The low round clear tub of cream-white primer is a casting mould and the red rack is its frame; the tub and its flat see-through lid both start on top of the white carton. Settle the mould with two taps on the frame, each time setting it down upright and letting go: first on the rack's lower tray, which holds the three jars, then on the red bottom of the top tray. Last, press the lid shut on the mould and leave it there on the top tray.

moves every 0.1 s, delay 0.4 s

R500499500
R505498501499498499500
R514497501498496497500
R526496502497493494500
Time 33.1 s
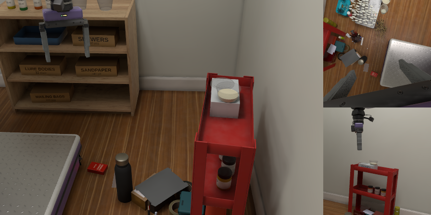C534 R423624506499599489407495463110e383543440

R536494503495490492500
R542493503494489491500
R546493503494488490500
R547492504494487490500e535493507
R547492504494487490500e533491507
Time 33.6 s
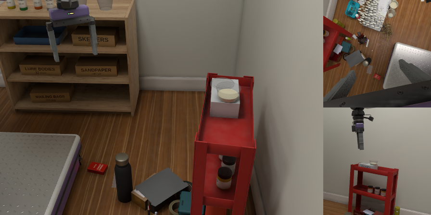C534 R431622506506599485410499456110e388544441

R547492504494487489500e526495508
R547492504493487489500e515506508
R547491504493487489500e514504508
R547491505494487489500e510505507
R547491505494487490500e508506507
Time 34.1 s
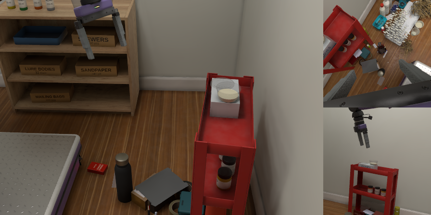C534 R457619508528593477424507435110e407541444

R546492505494487490500
R546491505494487489500e508502505
R546491505494487489500e505506505
R546491505494487489500e509499505
R546490505494487489500
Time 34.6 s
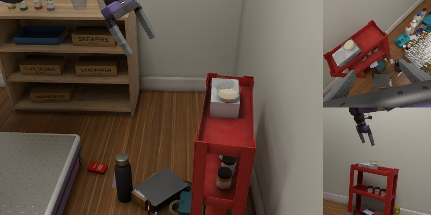C534 R484615510551583476444510417110e415544449

R546490506494487489500e507501505
R546491506494487490500e503509506
R543492505494488490500e507502505
R539492505495488491500e510495504
R531493505496490493500e508495503
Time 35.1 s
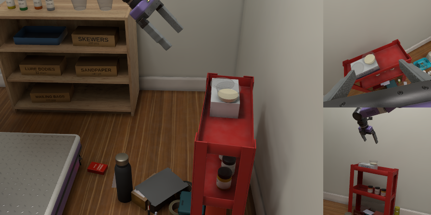C534 R510610512571568482469507405110e422542452

R522494502497494494500e506497502
R512496501499496496500
hold
R499499500500500500500
hold
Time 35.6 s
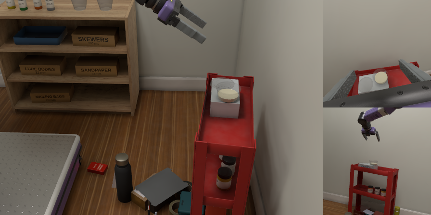C534 R532606514583555491489500401110e427542455

hold
R500501500
R500506500e499507500
R499512500e499514500
R499518500e499519500
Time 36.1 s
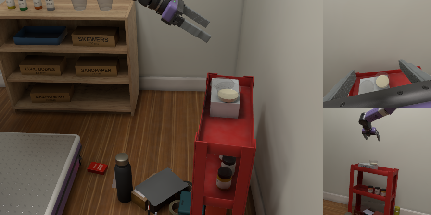C534 R534606515585553493492500400110e428542455

R500523500e500522501
R500522500e500522501
R499519500e500520500
R499517500e500519499
R500519500e500521500
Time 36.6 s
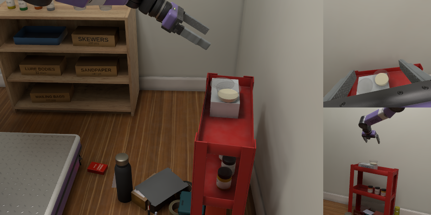C534 R534613514585553493492500400110e427548455

R500519500e500521500
R500518500e500520500
R499517500e500519500
R499518500e500519500
R500519500e500519500
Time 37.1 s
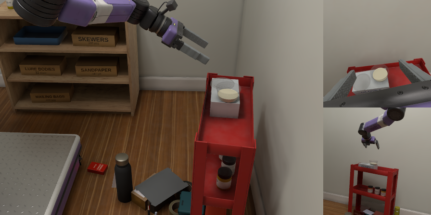C534 R534626514585553493492500400110e427560456

R500517500e500519500
R499515501e500518499
R499512500e501515498
R500506500e501509499
hold
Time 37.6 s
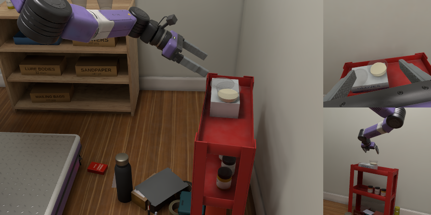C534 R534637514585553493492500400110e427571456

hold
hold
hold
R501500501
R506506501
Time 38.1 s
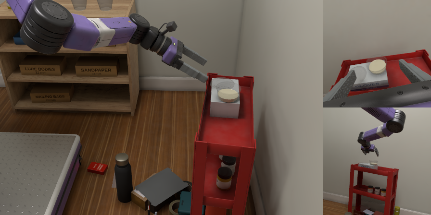C534 R534641514585553493491500400110e428577455

R513513501
R522519502
R527523503
R528523502
R527520500
R523516499
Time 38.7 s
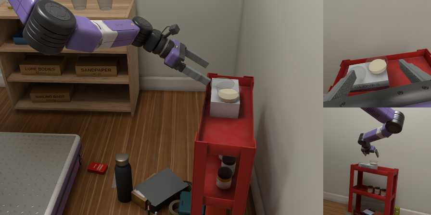C534 R537644515584553493491500400110e429579457

R520511499
R516508499
R510506500
R505503500
hold
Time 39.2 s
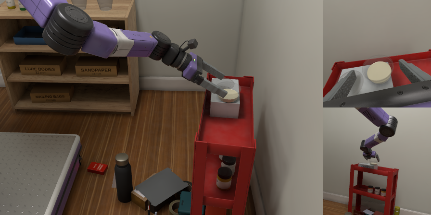C534 R552656515585553493491500400110e437584467

hold
hold
hold
hold
R500497500
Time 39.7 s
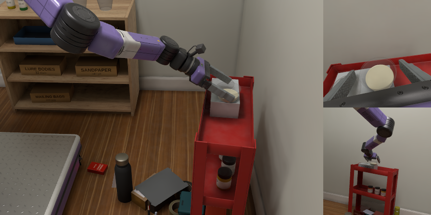C534 R557660514585553493492500400110e440585471

hold
hold
hold
R499498500500500500497
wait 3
R500499500500500500497
hold
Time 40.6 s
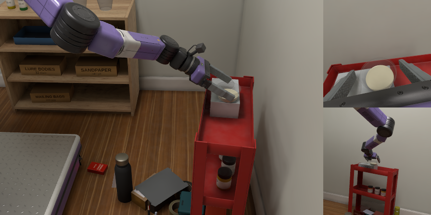C534 R557659514585553493492500400110e440585471

R499499500500500500497
hold
R500499500500500500497
hold
R500498501500500500497
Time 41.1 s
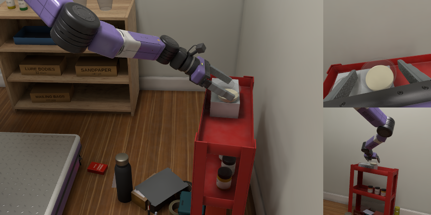C534 R557659514584553493492500400101e440584471

hold
R499498500500500500497
hold
R500499500500500500497
hold
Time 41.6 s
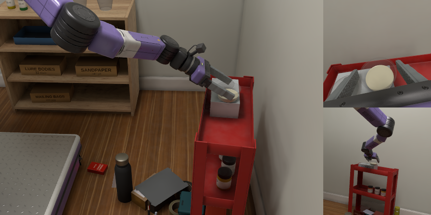C534 R557659514584553493492500400095e440584471

R499499500500500500497
hold
R500498500500500500497
hold
R500498500500500500497
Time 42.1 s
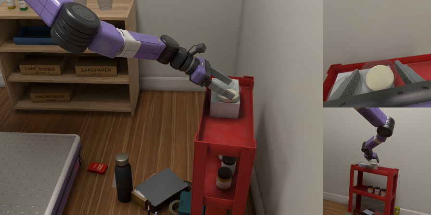C534 R557659514584553493492500400086e441584471

R499498500500500500497
R499498500500500499497
R500499500500500499497
R500499500500500500497
hold
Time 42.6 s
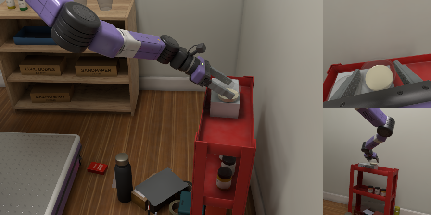C534 R557659514584553493492500400084e441584471

R499498500500500500497
R499494501
R498486502
R494483505500501500500
R489485510500502500497
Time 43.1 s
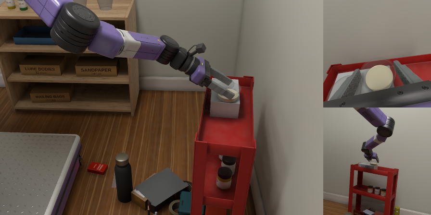C534 R557659514584553493492500400084e440584471

R482490517500503500500
R475496523500505500500
R470499527500506500500
R469499529500506500500
R469500529500506500500e498521517
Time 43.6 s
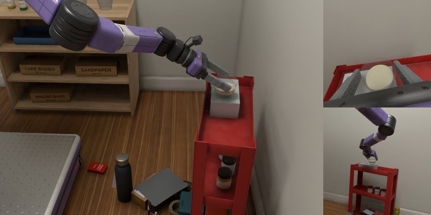C534 R553653518584553491489500401084e440582469

R468500530500507500500
R470499528500507499500
R472499526500506499500
R477500521500504500500
R484499516500503500500
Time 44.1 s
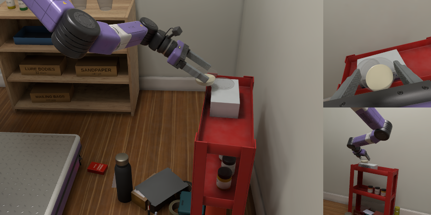C534 R537653533582554482478500402084e439590475

R490499509
hold
hold
R500499500
hold
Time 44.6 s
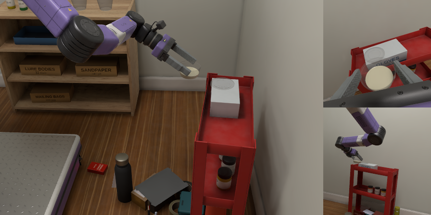C534 R525654545581553475470501405084e440598485

R500500500
R499503500e501504501
R499508500e501510501
R500512500e501515501
R500516500e500518501
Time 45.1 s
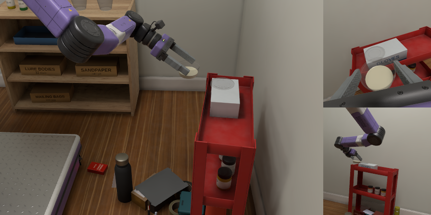C534 R524654546581553475470500405084e440599485

R499520500e500520501
R499524500e499522502
R500521500e500521502
R500519500e500520501
R500517500e500520500
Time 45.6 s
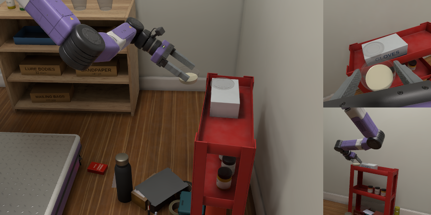C534 R524661546581553475470500405084e440605486

R499517500e500520500
R500518499e501520501
R500519499e501520501
R499518500e500520501
R499517500e500519501
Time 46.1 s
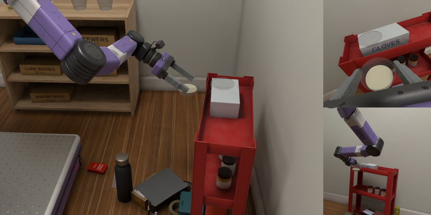C534 R524674546581553475470500405084e439616486

R500517500e501519501
R500518500e501520501
R500519500e500521501
R499518500e500520501
R499518500e500520501
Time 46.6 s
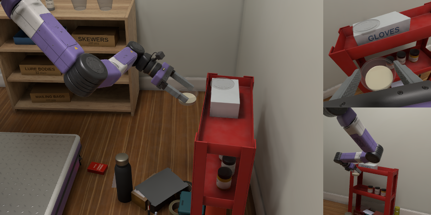C534 R524685546581553475470500405084e439627486

R500518500e500520501
R500518500e501520501
R500518500e501520501
R499519500e500520501
R499518500e500519501
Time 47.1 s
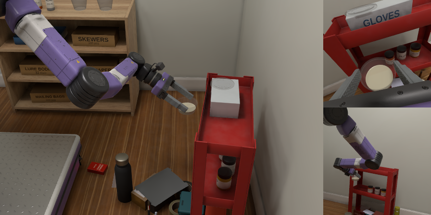C534 R524696546581553475470500405084e439639486

R500517500e500519501
R500516500e501519501
R500515500e501519500
R500512500e501518499
R500508499e501513499
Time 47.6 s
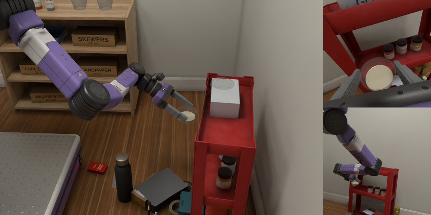C534 R524707546581553475470500405084e439650486

R499503499
hold
hold
hold
hold
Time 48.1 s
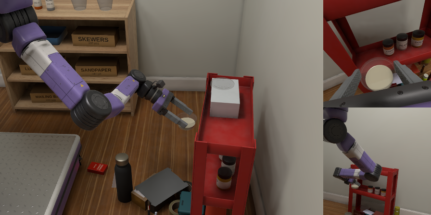C534 R524714546581553475470500405084e440659485

R504508499499501500500
R511516498
R520517495
R529513492
R533507490
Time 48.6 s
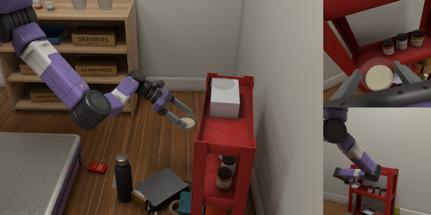C534 R525715546581553474470500405084e440659485

R533502490
R532499490
R531499490
R528502491
R523506493
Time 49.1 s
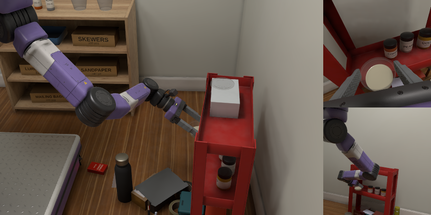C534 R539722541580553473469499405084e443659490

R514513495
R506520498
R501521500
R499518500
R499513500
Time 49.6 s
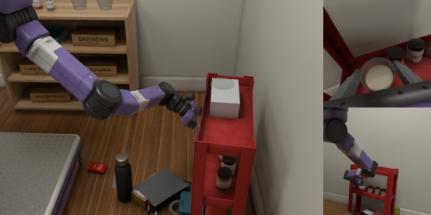C534 R554725536580553473469500405084e448655494

R499508500
R499503500
hold
hold
R499500500500500500526
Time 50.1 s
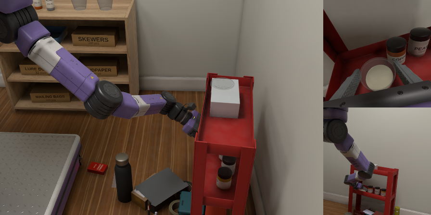C534 R555735536581553473469500405084e448659500

hold
hold
hold
hold
R500499500
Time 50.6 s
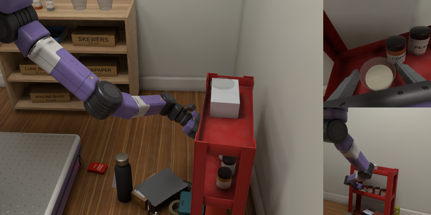C534 R555736536581553474469500405102e447659500

hold
hold
R500498500
hold
hold
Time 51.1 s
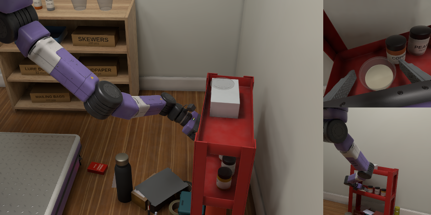C534 R555736536581553473469500405110e447659500

hold
R500499500500500500497
hold
R500498500500500500497
hold
R499499500500500500497
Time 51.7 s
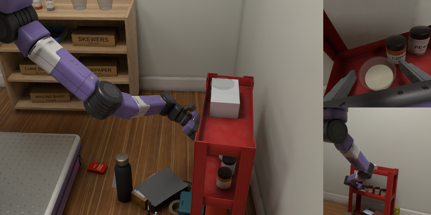C534 R555736536581553474469500405110e447659500

R499499500
R500499500500500500497
hold
R500498500500500500497
hold
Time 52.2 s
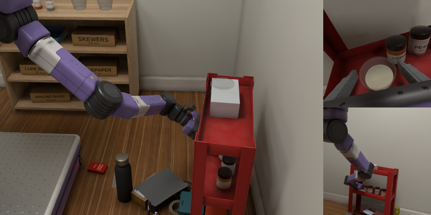C534 R555736536581553474469500405102e448659500

R500499500500500500497
hold
R499499500500500500497
R499498500
R500498500500500500497
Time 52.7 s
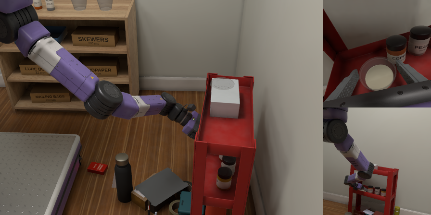C534 R555736536581553474469500405092e448659500

hold
R500499500500500500497
hold
R499499500500500500497
hold
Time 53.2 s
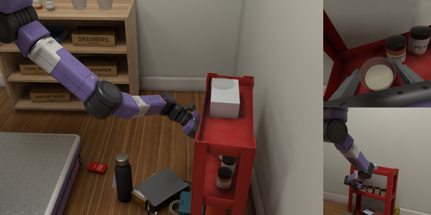C534 R555736536581553474469500405087e448659500

R500499500500500500497
R500499500500500500497
R500499500500500500497
R500499500500500500497
hold
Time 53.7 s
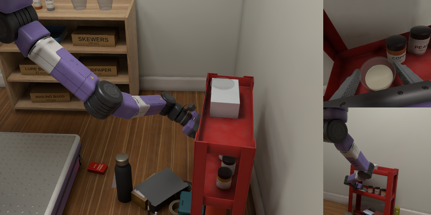C534 R555736536581553474469500405084e448659500

R500493500500500500497
R500484500
R500476500
R499472500
R494475502
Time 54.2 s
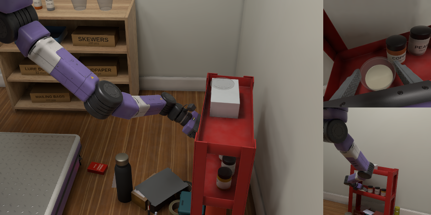C534 R555736536580553474469500405084e448659500

R486482504e495500489
R476489507
R465495510
R458498513
R456498513
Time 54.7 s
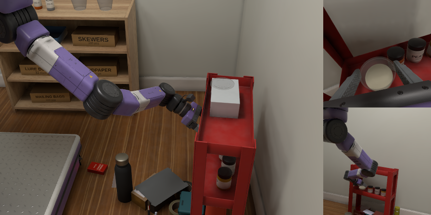C534 R553724537580553474469500405084e448655494

R460493508
R468487500
R477479491
R486469481500499500500
R491463473
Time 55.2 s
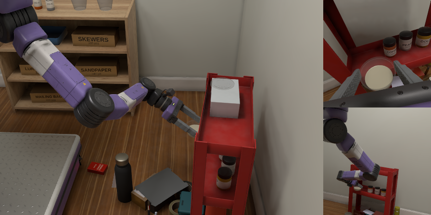C534 R532722543581553474469500405084e442659489

R494459469500499500500
R495458468
R495457468499499500500
R495457468499499500500
R494458468500499500500
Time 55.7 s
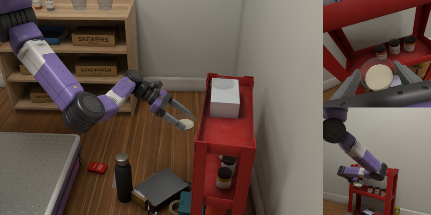C534 R522707535581553475471500404084e436655476

R494459469500499500500e477482471
R494458469500499500500e471492476
R495458469500499500500e468499480
R497460470500499499500e471496482
R503466472500499499500e477499488
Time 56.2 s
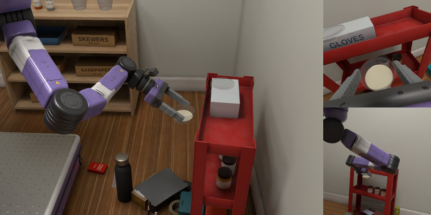C534 R518684517581553477473500404084e428641457

R512475475e487498493
R523485478e499493496
R533493481e508490499
R539498483e514494504
R540499484e513508510
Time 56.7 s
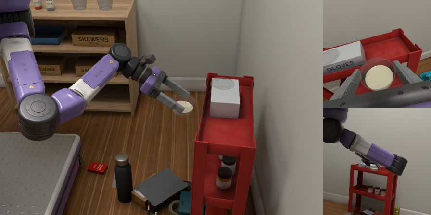C534 R517663500582553479475500403084e412638447

R540500485e514509511
R539501485e517499509
R534505487e515497507
R526511490e511501507
R516515494e506505506
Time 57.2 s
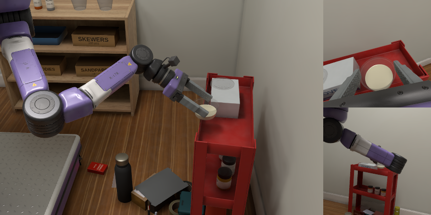C534 R537661490582554479475500403084e417636448

R507517498e501509505
R502513500e498509503
R500505501
hold
hold
